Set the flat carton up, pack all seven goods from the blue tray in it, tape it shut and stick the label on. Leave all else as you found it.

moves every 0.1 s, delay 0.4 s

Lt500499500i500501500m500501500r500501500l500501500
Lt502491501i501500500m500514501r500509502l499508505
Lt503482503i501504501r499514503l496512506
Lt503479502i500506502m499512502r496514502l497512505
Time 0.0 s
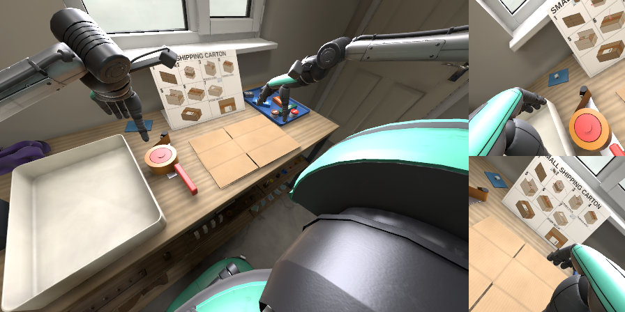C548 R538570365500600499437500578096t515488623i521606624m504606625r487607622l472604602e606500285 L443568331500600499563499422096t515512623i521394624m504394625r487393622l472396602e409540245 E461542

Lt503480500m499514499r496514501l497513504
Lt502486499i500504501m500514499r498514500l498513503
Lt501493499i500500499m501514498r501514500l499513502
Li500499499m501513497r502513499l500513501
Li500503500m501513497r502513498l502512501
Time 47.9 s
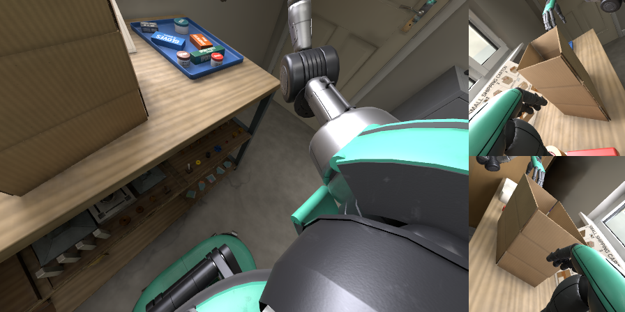C556 R487519358480598490412478458096t515490624i521604625m504603625r487604622l472602604e547535327 L396524257509597521466522409096t515509624i522396625m504397625r488396622l472399604e392545172 E461542

hold
Lt500502499i499497499m500499500
Lt500510496i499489495m500492497r500496498l500497498
Lt500519490i500481489m500485492r500491495l499491495
Lt502523485i500480487m500478486r500481489l499487491
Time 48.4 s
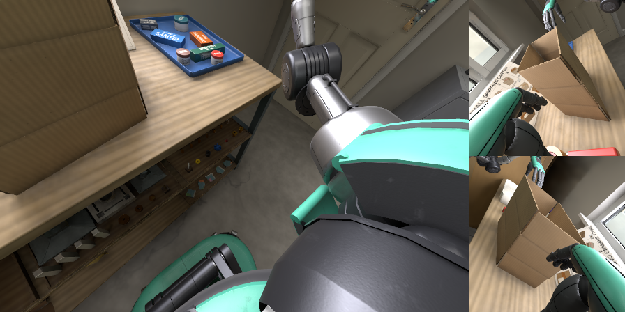C556 R488518358480598490412478458096t515490624i521604625m504603625r487604622l472602604e547536328 L396523256508597521466523409096t515509624i522396625m504397625r488396622l472399604e391545173 E461542

R500501500 Lt499517487i500482486m500484489r500481488l498480483
Lt499509491m500489492
Lt499503496i500495494m500494495r500492493l499491491
Lm500497497r500495495
Lr500496497l499496495
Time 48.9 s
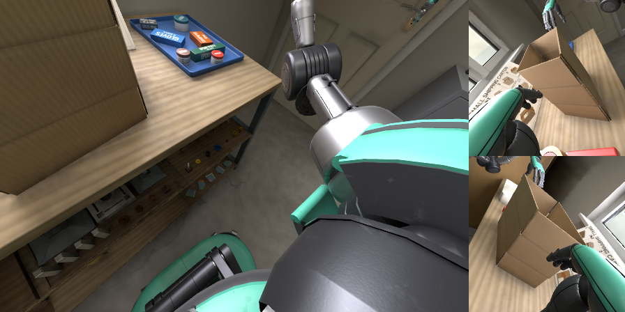C556 R488518358480598490412478458096t515490624i521604625m504603625r487604622l472602604e547536328 L396523256508597521466523409096t516533610i521375613m504375613r488378612l471386596e391545173 E461542

Ll499497496 E514487
E541461
E576428
E606399
E623383
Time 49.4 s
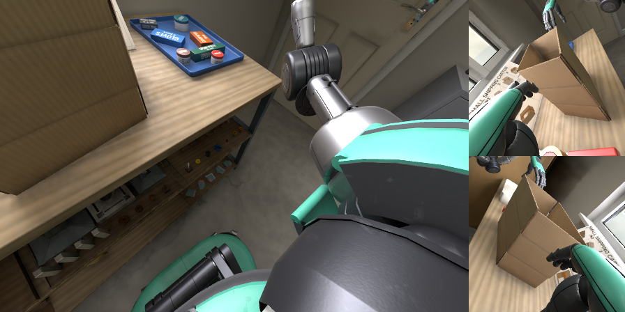C556 R488518358480598490412478458096t515490624i521604625m504603625r487604622l472602604e547536327 L396523256508597521466523409096t515536606i521370607m504370608r487369604l470377586e391545173 E461542

E623383
E605400
E572431
hold
hold
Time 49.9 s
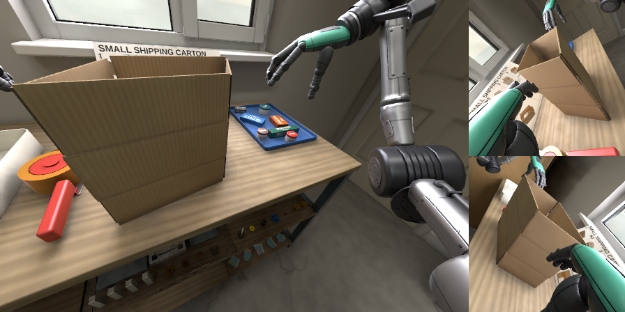C536 R546525344478598500402478500096t515490624i521604625m504603625r487604622l472602604e586543291 L420531293516597516430523433096t515536606i521370607m504370608r487369604l470377586e379553220 E488517

L500500500
hold
hold
hold
R497499499500502500500 L501500501500502500500
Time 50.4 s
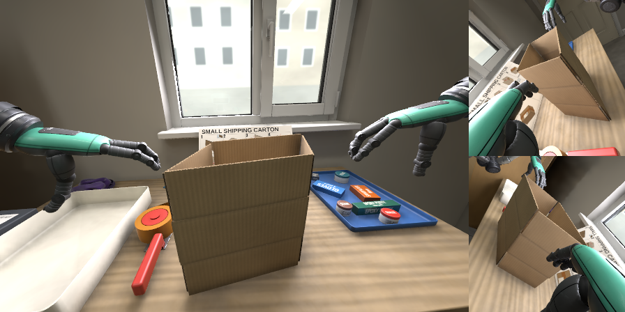C519 R579533324479598506407478529096t515490624i521604625m504603625r487604622l472602604e602550261 L443538312520597510413523456096t515536606i521370607m504370608r487369604l470377586e383560254 E506500

R483499498501510500500e508509491 L506500506499510500500
R468498496501519500500e516512482 L511499512499519500500
R459499494501523500500e517510480 L515499515500523500500
R458499495500522501500e511507487 L517499514500522500500e522493529
R462500499500514501500 L520499506500514500500e512491516
R468500505 L524499497e505496507
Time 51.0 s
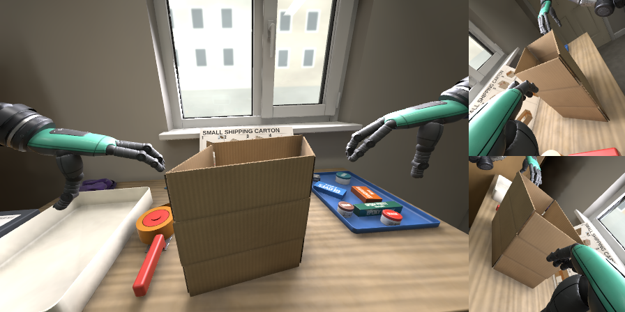C519 R573532323480598510412478542096t515490624i521604625m504603625r487604622l472602604e606554257 L446538314522597506407522469096t515536606i521370607m504370608r487369604l470377586e387560260 E506499

R469500508 L529500491e504501504
R469503508 L531503490
R474505508501496501500i500501500 L529505490501496499500
R481507507501492500500 L526508490500492500500
R486509504500489500500 L522509491500489500500
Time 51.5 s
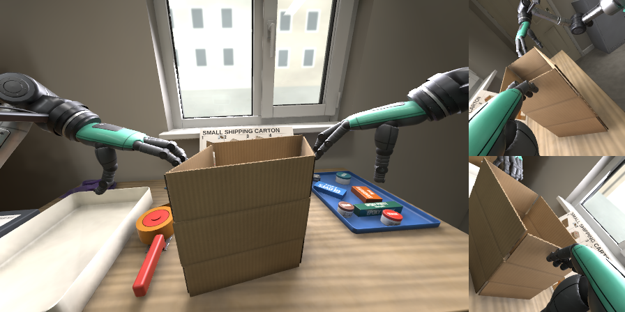C519 R553532324483598514423478560096t515490624i521602625m504603625r487604622l472602604e605555257 L458538316522598501403522490096t515536606i521371607m504370608r487369604l470377586e394557269 E506499

R489510503500488500500 L519510493500488499500i501499499
R492512502500487500500 L518511495500488499500e499509495
R493513501500487500500i501502499 L517512496500488500500i501499499e501508497
R494514500500487500500 L516513497500488500500
R495515499500488500500i501502499m500501500 L515514498500487500500i500498499
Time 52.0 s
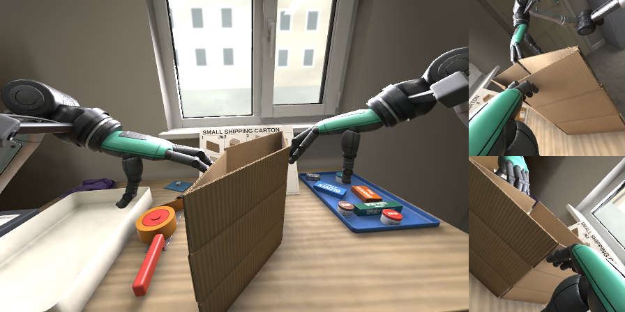C519 R544536327481597512416478550096t515490624i520602625m504603625r487604622l472602604e600556262 L470541312522598505405522478096t515536606i521371607m504370608r487369604l470377586e394560269 E506499

R496515499500488500500 L513514499501487500500
R498516498500488500500i500503499 L512516500501488500500
R500519498499489500500 L509519501500490500500
R501518498499491499500 L507518501500492500500
R502501500500495499500 L502501500500495500500i500500501
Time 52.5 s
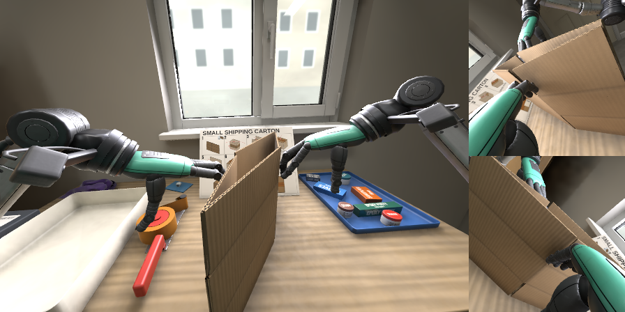C519 R541544327479597507407477529096t515490624i521600626m504603625r487604622l472602604e597559264 L479549310520597509413522456096t515536606i521370606m504370608r487369604l470377586e394563267 E506499

R504481501 L497481498i500501501
R508472501 L492472497
R512473502 L487473496
R516476504 L483476496
R518479504e503480502 L482480496
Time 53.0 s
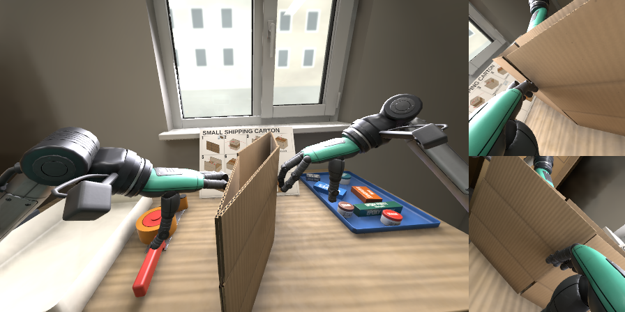C519 R541547327478598504404478515096t515490624i521600626m504603625r487604622l472602604e594559265 L482552311519597513421522443096t515536606i521369607m504370608r487369604l470377586e393564266 E506499

R512487502e504486500 L488488497
R505495500500500500500e502495500
Re500499500
L500500500
R499500500
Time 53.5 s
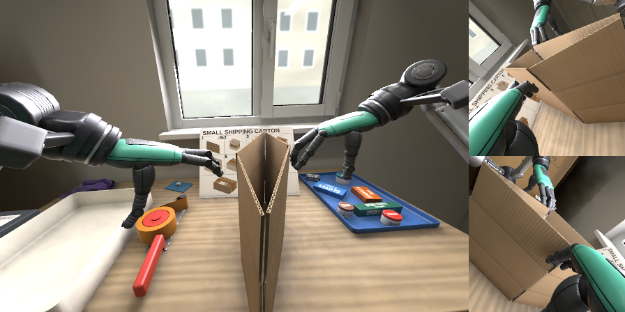C519 R548536328478598504404478515096t515490624i521600626m504603625r487604622l472602604e594551267 L475541309519597513420523444096t515536606i521370607m504370608r487369604l470377586e392559266 E506499

R500500500t500504500i500502499m500497500r500498500l500498501 L500499499t500497503i500504503m500502503r500503503l501503504
R506495501t500510500i500496499m500492500r500493500l500494503 L500496500t500492507i500509507m500508507r500509507l502508509
R511489501t500513500i500493499m500488500r500489500l500491504e504488499 L500491500t500489509i500513510m500512510r500513510l502512511
R511484504501499500500t500512500i500493499m500488500r500489500e503480500 L500485499t500490508i500512509m500513509r500513509l501512510
R508481508t500513500i500491499m500488500r500489500l500493503e497476503 L500479498501501501500t500493505i500512508m500512508r500512508l500511508
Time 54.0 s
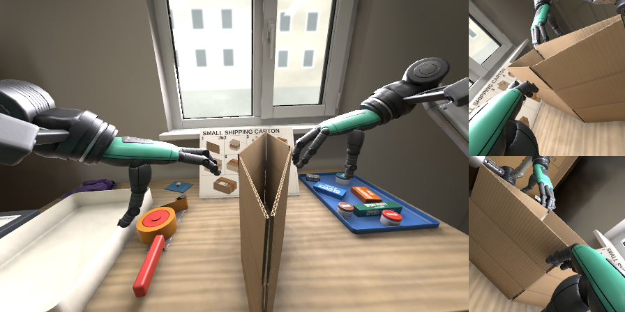C519 R549536329478598504404478515096t515491624i521600626m504603625r487604622l472602604e595550267 L474541309518597513420522444096t515536606i521370607m504370608r487369604l470377586e391559266 E506499

R504478512502499499500t500513500i500489500m500488500r500489500l500490502 L501474498502502502500t500495503i500512507m500512507r500511507l500510507
R501477514504498497500t500513500i500488500m500488500r500489500l500486501 L503473497503504503500t500496502i500512506m500512505r500511505l500509506
R498478515506497496500t500510500i500488500m500488500r500488500l500488500 L507474496504506505500t500495503i500512504m500512503r500512503l500507504
R495479516507497496500t500509500i500488500m500488500r500488500l500490499 L512475496505507506500t500493504i500510502m500511501r500511501l500506503
R490483516509496495500t500503500i500493500m500495500r500494500l500495500 L517479496506508507500t500492504i500509500m500512500r500512500l501508504
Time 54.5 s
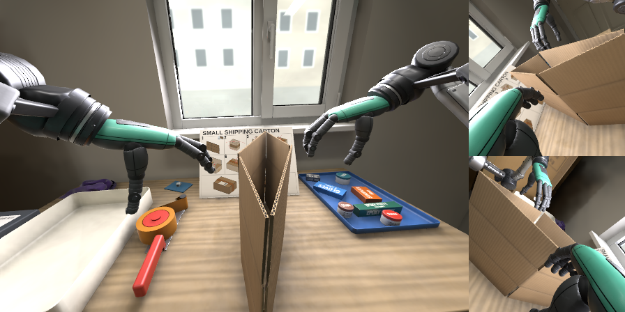C519 R553528331478597504403478514062t515510624i521588625m504586625r488588622l472591609e595543268 L474533309518598513420522445096t515523617i521388620m504387621r488387618l472394601e393556269 E506499

R485488515510495495500t500502500i500495500m500496500r500494500l500495500 L521484495507509508500t500489504i500511500m500512500r500511500l501510503
R481493515510495495500t500503500i500497500 L525489494508509508500t500487502i500511500m500512500r500512500l500510502
R479496514510495495500t500506499i500496499m500497499 L527492494508509507500t500490501i500512500m500512500r500512500l500510501
R477499513510496495500t500501500i500499500m500499500 L527495495507509507500t500491500i500511500m500512500r500512500l500512500
R476500512510496495500t500505499i500497500m500498500 L527497495507510508500t500489500i500511500m500512500r500512500l500512500
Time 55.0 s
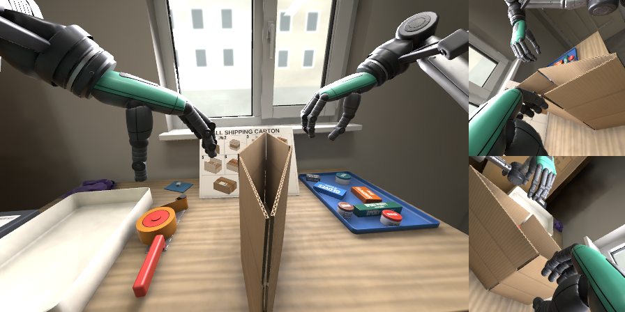C519 R550518341485597517401484504033t515523624i521571625m504570625r488572622l472573609e583526272 L481520307508597521410516459089t515512623i521408625m504408625r488408622l473409608e405543280 E506499

R477502511510495495500t500499500i500500501m500501500 L528499495507510508500t500488500i500512500m500512500r500512500l500510500
R477503510509495495500 L527500495507509507500t500488500i500505500m500505500r500505500l500505500
R479503510508496496500i500501500m500501500 L525501495507508506500t500489500i500506500m500504500r500504500
R482502508507497496500 L520501495506507506500t500488500r500502500
R490501504505498498500 L512500497t500488500
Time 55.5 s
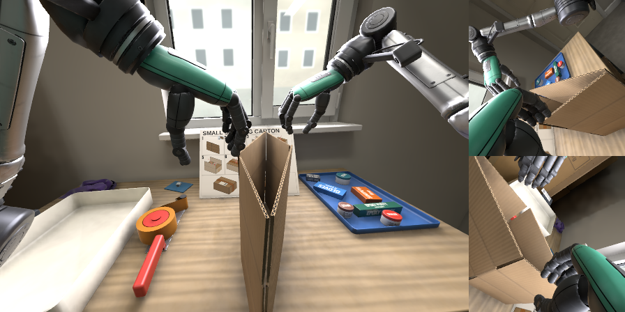C519 R539517348491595531400493494025t515528624i521567625m504567625r488569622l472571609e576523274 L494518305499595533403508476055t515495625i521424626m504425625r488425622l472426609e415537285 E506499

L504499499501502501500t501492499i500505499m500503499
Lt500499500i501500500m500501500
Lt500499500i500499500
hold
Li500499500
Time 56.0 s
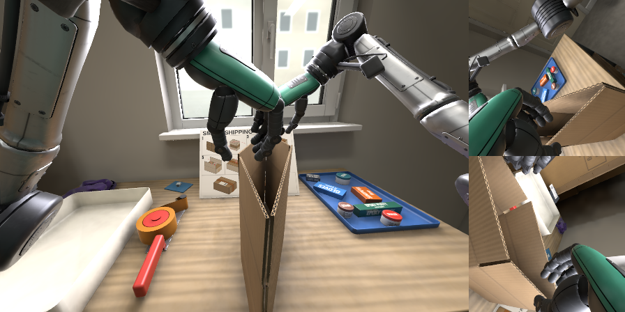C519 R531518353495590542401500488027t515526624i521568625m504568625r488569622l472571609e571523275 L504518303494591541401499488029t515476624i521433625m504432625r488431622l473429609e424532288 E506499

R500499499
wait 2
R501508499 L500508499
R501517499 L500517499
R500522500 L501522500
R500521500 L500522500
R500520499500499500500 L500521499
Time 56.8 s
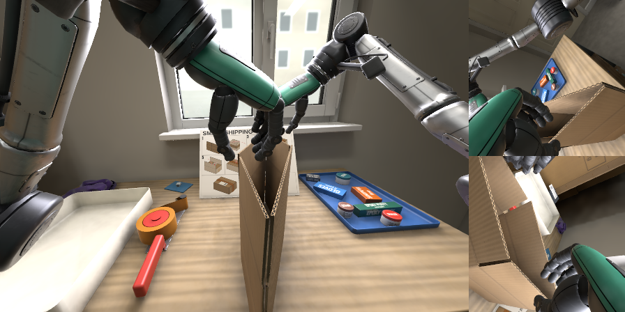C519 R531518353495590542401500488027t515526624i521568625m504568625r488569622l472571609e571523275 L504518303495591541401500488028t515475624i521432625m504432625r488431622l473429609e424532288 E506499

R500518499e510513499 L500519499
R500511500 L500511499
L500504500
R500499499
hold
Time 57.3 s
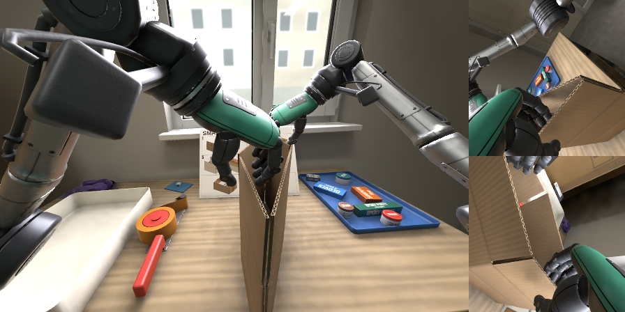C519 R531530352495590542401500487027t515526624i521568625m504568625r488569622l472571609e577533276 L504530303495591542401500488028t515475624i521432625m504432625r488431622l473429609e421540287 E506499

hold
Rt500501500i500497500m500498500r500496500l500497500 Lt500497500i500503500m500503500r500503500l500503500
Rt500503500i500495500m500495500r500494500l500495500 Lt500495500i500505500m500505500r500505500l500505500
Ri500495500r500494500l500495500 Li500505500m500505500r500505500l500505500
Rt500503501i500495500m500495500r500494500l501495500 Lt500496500i500505500m500505500r500505500l500505500
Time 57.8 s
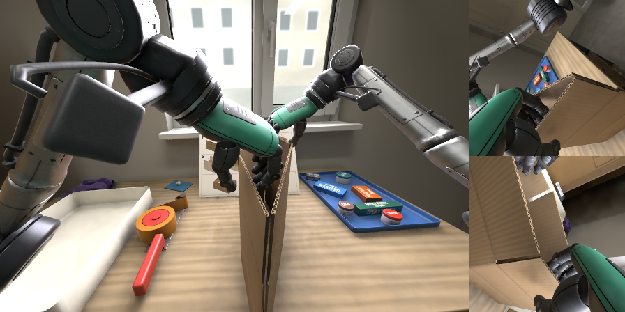C519 R531531352495591542401500487027t515526624i521568625m504568625r488569622l472571609e578534275 L504531303495591541401500488028t515475624i521432625m504432625r488431622l473429609e420541287 E506499

Rt500503501i500495500m500495500r500494500l501495500 Lt500496500i500505500m500505500r500505500l500505500
Rt500504500i500494500m500495500r500494500l500495500 Lt500496500i500505500m500505500r500505500l500505500
Rt500506500i500494500m500495500r500494499l500495500 Lt499496500i500506500m500505500r500505500l500505500
Rt500506500i500494500m500495500r500494499l500495500 Lt499496500i500506500m500505500r500505500l500505500
Rt500505500i500494500m500495500r500495500l500495500 Lt500496500i500506500m500505500r500505500l500505500
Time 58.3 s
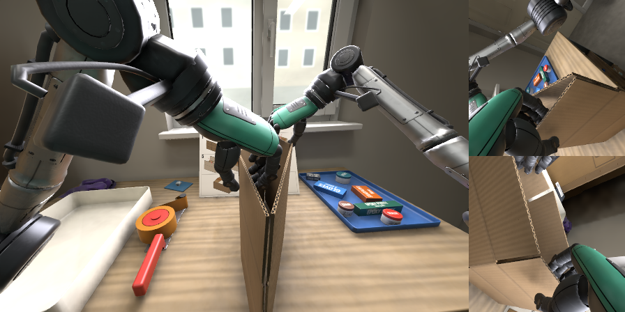C519 R531531352495591542401500487018t515529624i521562626m504563625r488561622l472565609e578534275 L504531303495591541401500488016t515470624i521438626m504439625r488438622l472436609e420541287 E506499

Rt500505500i500495500m500495500l500495500 Lt500495500i500505500m500505500r500505500l500505500
Rt500506500m500495500r500498500l500495500 Lt500495500r500504500l500504500
R500500500t500507498i500495498m500499499r500498499l500494500 Lt501494498i499504498m500502499r500507500l500506500
Rt502519492i499489495m500497497r501496498l500495500 Lt502481492i499510495m500504497r500503499
Rt504530485i498483492m501494496r501495498 Lt504470485i499515492m500507495r501505497
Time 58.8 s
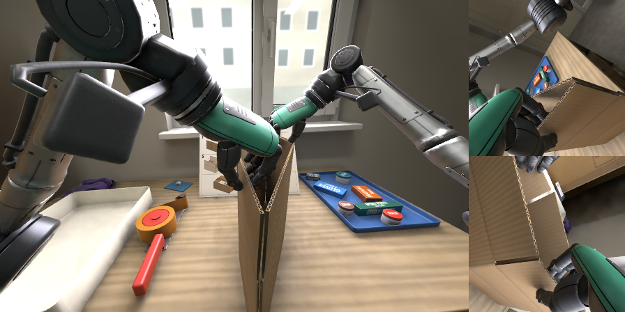C519 R531531352495591542401500487003t515536625i521553626m504555625r487553622l472557609e578534275 L504531303495591541401500488002t515464625i521447626m504446626r488445622l472444609e420541287 E506499

Rt504531484i498483492l501498499 Lt504468484i499515493m500507496r501506497l501502499
Rt504532484i497482492m501493497l501497499 Li496516493m500507496r501505498l501502499
Rm500494497 Li495515493r501504498
Rl501498499 Lt504469485r501505498
R502497498r501495498 L496497502500499499500
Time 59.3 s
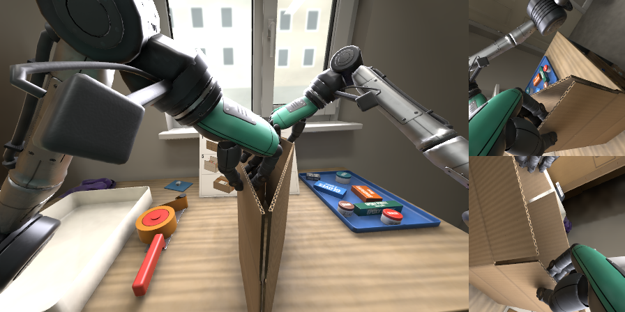C519 R531531352495591542401500487000t516538624i524551625m504552624r488551622l472551610e578534275 L504531303495591541401500488000t516462624i525450625m504449624r488449622l472450609e420541287 E506499

R507493496 L490493505e491496496
R512492494 L485493509500499500500
R514494492 L482495512
R515499491500500500500 L481499514500498500500
R515500491500499500500 L481499516
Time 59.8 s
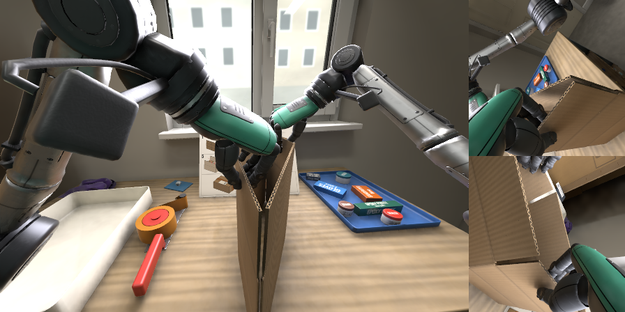C519 R532530352495591542401501487000t515538624i520551626m504551624r488551622l472550609e579534275 L502530304495591541401500488000t515462624i521450625m503449624r487449622l472450609e418541286 E506499

R514499489 L482499516
R513498488 L483499516500499500500
R512499487 L484499517500498500500
R511499486 L486500519
R510499485500499500500 L487500520500498500500
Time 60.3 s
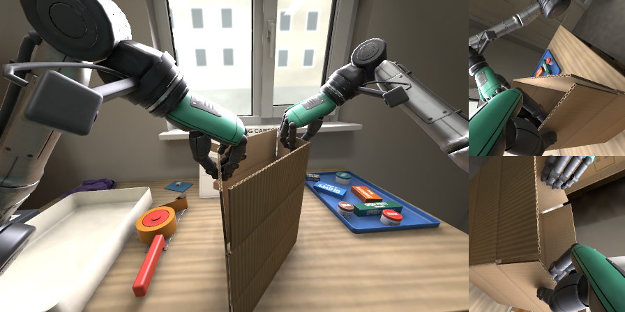C519 R539529348494590542401501485000t515538624i520551626m504551624r488551622l472550609e584536273 L493529311494591541401500487000t515462624i521450625m503449624r487449622l472450609e413542284 E506499

R509499485m500495498l501499500 L487499521
R507499484 L489499521t503469485m501507497r501506497
R505500483499499501500 L490500521501498500500
R505500482 L492500522
R504499482500499500500 L493499523
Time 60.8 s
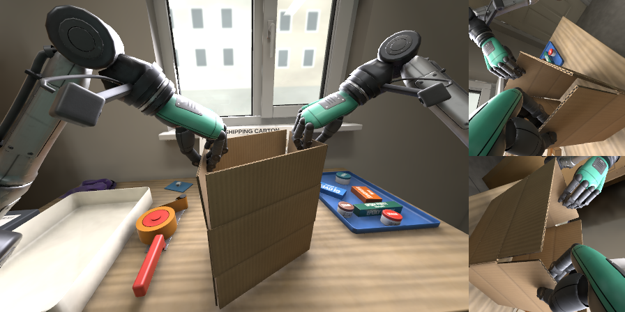C519 R545529340494590542401501484000t515539624i520551626m504551624r488550622l472550609e590539270 L485529321494591541401500485000t515462624i521450625m503449624r487449622l472450609e409544282 E506499

R503499481 L495499523500499500500
R501499479 L496499523500498500500
R500500478 L498499523l500501500
R499499477500499500500 L500499523
R498499476e511504491 L503499523501498500500
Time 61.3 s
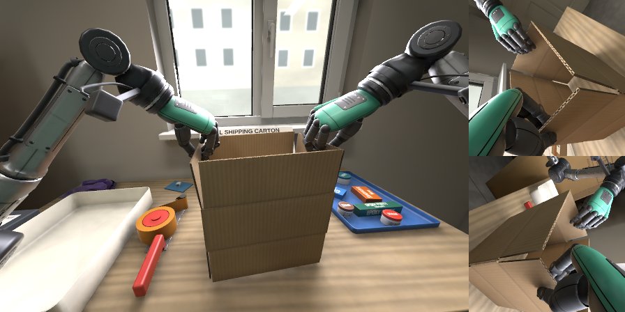C519 R548529331493590542401500483000t515539624i520552626m504551625r488550622l473549609e596543266 L481530333493591541401500484000t515462624i521450625m503449625r487449622l472451609e410544282 E506499

R496499475499499500500i499480491e511503491 L505499523
R494500476499499500500 L506499522500498500500
R492499479500499500500 L507499521
R492499481 L507499519
R493499484500499500500 L507499516
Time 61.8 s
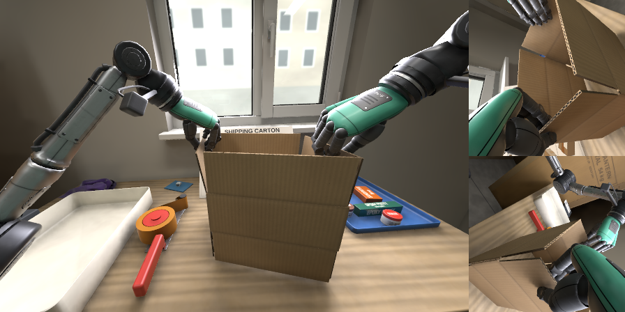C519 R547529319493590542402500482000t515539624i520552626m504551625r488550621l473549609e602546262 L481529346492591541402500482000t515462624i521450625m503449625r487449622l471451609e415542285 E506499

R495499489 L505499510501498500500
hold
hold
L497500499
R504499505500501500500 L495500494500500500500
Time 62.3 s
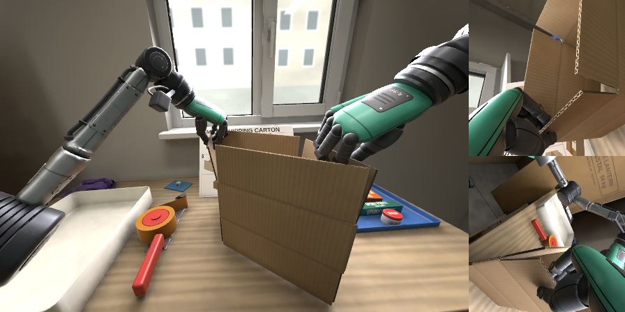C519 R543529309492590542402501480000t516539624i521552626m504552625r488550621l473549609e605548259 L485529356492591541402500481000t515462624i521450625m503449625r487449622l471451609e422538287 E506499

R507499512 L492499488500501500500
R508499517500502500500 L490499483500501500500
R508499520500503500500 L490499479500501500500e483504494
R507499521 L492499477499502500500
R506499521500502499500 L494500477499502500500
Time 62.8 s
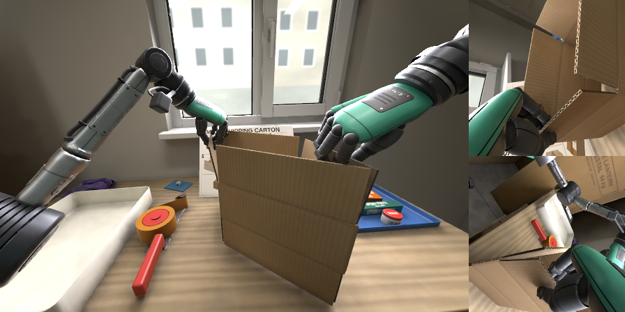C519 R544529310492590542402500481000t516539624i521552626m504552625r488550621l473549609e605548259 L485529354492591541402500481000t515462624i521450625m503449625r487449622l471451609e422538287 E506499

R504500523500503499500 L495500477500502500500
R502500522500503500500 L497501477500502500500
R501504517501502500500 L498504481
R500507511 L499507486499501500500
R500506506 L500505492
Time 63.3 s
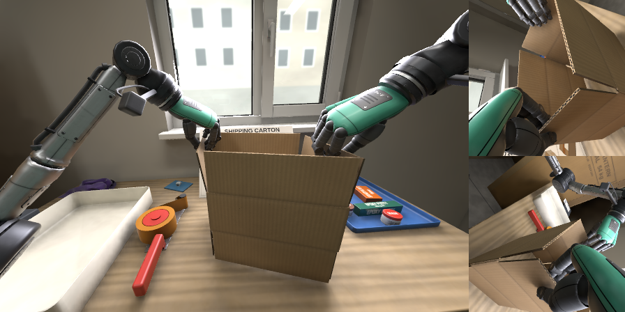C519 R547529321494591541401500484000t516539624i521552626m504552625r488550622l473549609e602546262 L481529344494591542401500485000t515462624i521450625m503449625r487449622l471451609e414541285 E506499

R500502502500501500500
hold
hold
hold
hold
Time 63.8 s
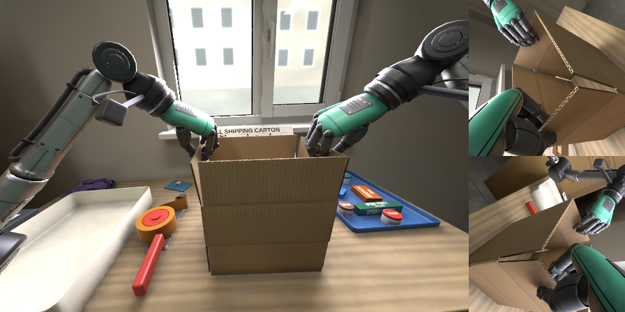C519 R547531328495591542401500487000t516539624i521552626m504552625r488550622l473549609e599546264 L480532337495591542401500487000t515462624i521450625m503449625r487449622l471451609e410545283 E506499

L500499500
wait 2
Lt502469485i499514494r501506497l500501500
hold
Rt503523490i498485493m501497499r500497498 L500499499500500500500t501476489i497511495m501505497r501505498
Rt501508497i499495498m500499499r500499499 Lt499491497i495505498m500501499r500501499l500499500
Rt500499500i502500500m500501500r500501500l500501500 L500499500t499500500i497499500m500499500r500499500
Rt501499500i503501501r500501500 Lt500501500i500498500m500499500r500498500l500498500
Rt500499500i501502500m500502500r500502500l500503500 Lt500501500i500498500m500498500r500498500l500498500
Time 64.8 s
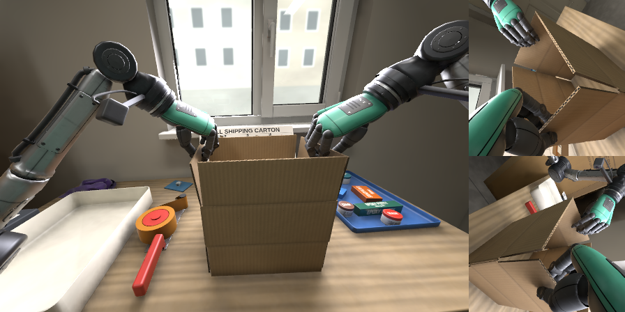C519 R547531328495591542401500487000t515539624i520552626m504552625r488550622l473549609e599546264 L480532337495591542401500487000t516463624i525450625m503449625r487449622l471452609e410545283 E506499

Rt500498500i500502500m500503500r500503500l500503500 Lt500502500i500498500m500498500r500498500l500497500
Rt500495500i500507500m500506500r500507500l500506500 Lt500505500i499491501m500493500r500493500l501495500
Rt500490500i500514498m500511501r500511500l499513500 Lt500509500i499485500m500488500r501489500l500486500
Rt500486500i500521496m500512500r500514500l500515500 Lt500513500i499485500m501488500r501486500l500482500
Rt500490500i500518496m500512500r500510500l500515500 Lt500509500i500489499m501489500r500489500l500487500
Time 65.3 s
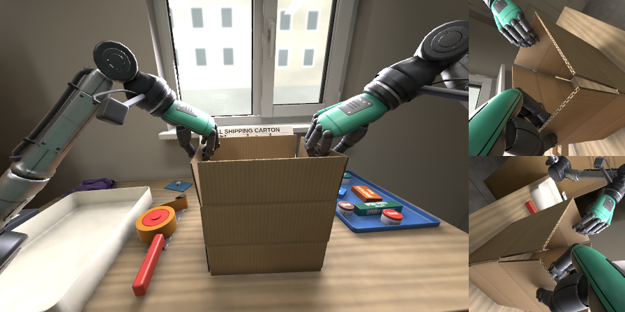C519 R547531328495591542401500487002t515536624i521553626m504554625r488552621l473551609e599546264 L480531337495591541401500487003t515465624i522447626m503446625r487446622l471449609e410545283 E506499

Rt500495500i500508500r500509500l500510500 Lr500492500l500491500
R500499499i500500502r500505500l500506500 Li500498500l501495500
Rl500503500
Ll501498500
hold
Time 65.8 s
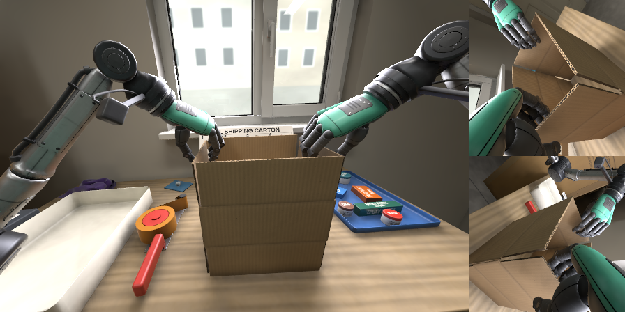C519 R548531328495591542401500487034t515523624i521574623m504569625r488568621l473569609e599546264 L480531337495591541401500487032t515478625i521430625m504431625r488431622l471431609e410545283 E506499

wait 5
R500486500t500495500i500505500m500506500r500506500l500506500 L500486499t500505500i500495500m500494500r500495500l500495500
R500473500t500489500i500511500m500511500r500511500l500512500 L500473499t500510500i500489500m500489500r500489500l500490500
R499467499t500484500i500515500m500515500r500514500l500515500 L500467499t500515500i500485500m500484500r500485500l500485499
R499469497500501500500t500482500i500517500m500517500r500516500l500515498 L497470498t500517500i500483500m500483500r500485500l501485498
R499473489497506503500t500482500i500517500m500517500r500515500l500513496 L483477492498500499500t500518500i500483500m500483500r500484499l500486496
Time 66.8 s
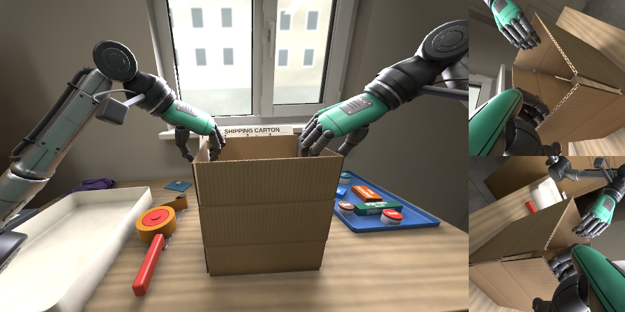C519 R548531328495591542401500487035t515522624i521572625m504572625r488572621l472574609e600546264 L480531337495591541401500487035t515478625i521428626m504429625r488428622l472426609e410545283 E506499

R499478479493511506500t500486500i500515500m500516500r500516500l500510496 L467486485496500497500t501516499i500486500m500483500r500484499l500487495
R498480473491514508500t500491499i500509499r500511500l500508496e510494492 L456494482495499496500t501517496i500484496m500483498r500485498l500487493
R498481473490515508500t500496499 L451501483493499495500t500517493i500484493m500484495r500482494l500486491
R499486476489516509500 L448510487490499493500t500517492i500483491m500486493r500481491l499484488
R501492480489516509500 L447521491487499492500t501517489i500481487m500484489r500482489l498485487e464516474
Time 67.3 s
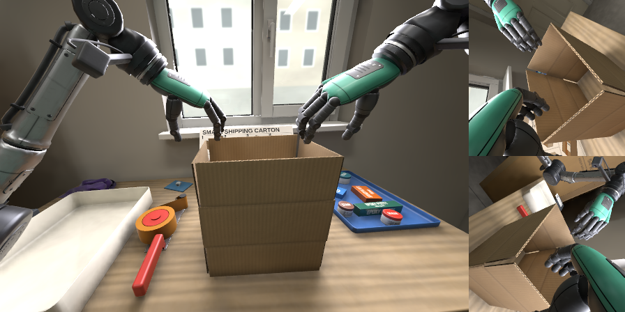C519 R547517326495591540400498491079t515500625i521594626m504594625r488593622l472595607e595536266 L477517335495591540401500487078t514499625i521406626m504407625r488407622l472406607e413536284 E506499

R502498486489516509500 L449530494486498491500t499515489i499489491m500484488e461516467
R502502489489516508500 L451535494486497490500t499509492i500491492m500490492r500493494e466519466
R503506492489516508500 L455537492486496489500t499504496m500495496r500495496l499496495e471520466
R504509494490515508500 L462534490487496490500t500501498e475517466
R503507497494509506500 L477521493492498494500
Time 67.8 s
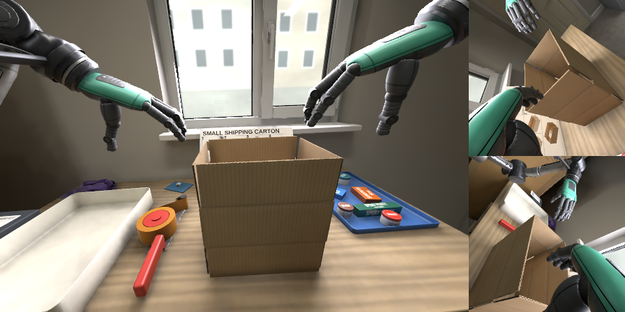C519 R547509312489597523404483524096t515491624i521603625m504603625r487604622l472602603e602536261 L449522327507597524402511485096t516529614i521377613m504378615r488376611l471381590e393544270 E506499

L492507497
R501500500
hold
hold
hold
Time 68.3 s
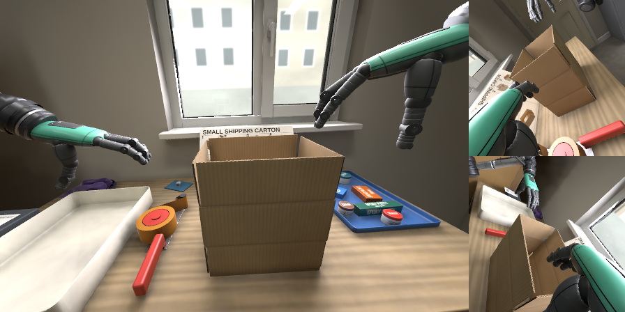C519 R548512308481597511415478548096t515491624i521603625m504603625r487604622l472602603e607540258 L432537323522597506406523476096t515535607i521371608m504371609r487370606l470377586e383550257 E506499

hold
L500500500
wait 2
B501497501
B504487507
L502500500 B507472515
B511459522
B514451527
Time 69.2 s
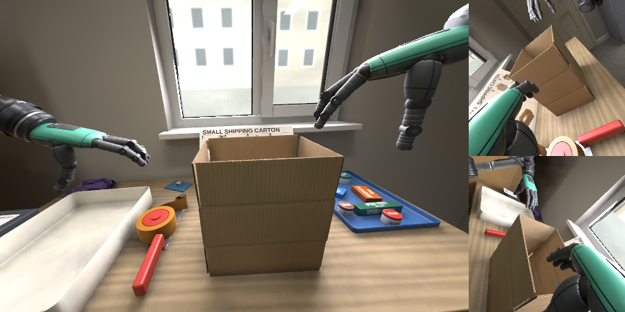C519 R548512308480597511415477548096t515491624i521603625m504603625r487604622l472602603e607540258 L431537323522597505405522476096t515535607i521371608m504371609r487370606l470377586e383550257 E506499

B516446530
B516444531
B515447530
B513455526
B510466519
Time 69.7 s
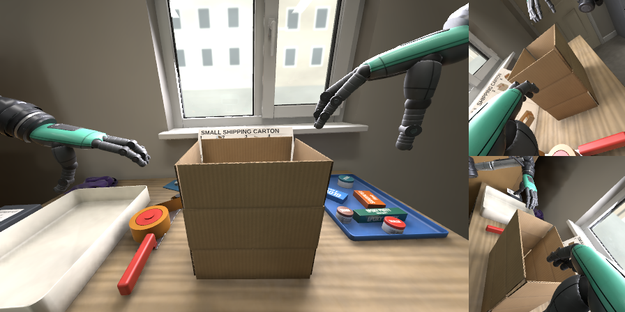C519 R548512308480597512415477548096t515491624i521603625m504603625r487604622l472602603e609540259 L431537323522597505405522476096t515535607i521371608m504371609r487370606l470377586e385551257 E506499

B506479511
hold
hold
hold
hold
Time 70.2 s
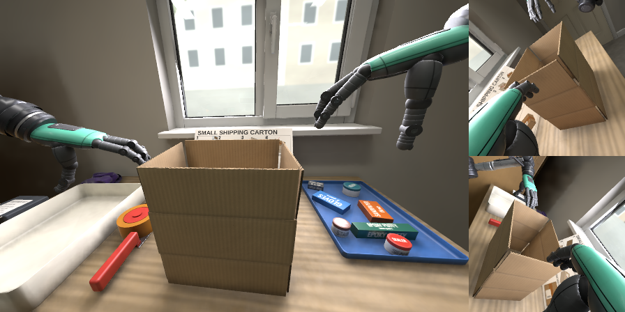C519 R548512308480597511415477548096t515491624i521603625m504603625r487604622l472602603e606540258 L431537323521598505405522476096t515535607i521371608m504371609r487370606l470377586e382550257 E506499

hold
R502520501
R501540501
R502548501
R501542500
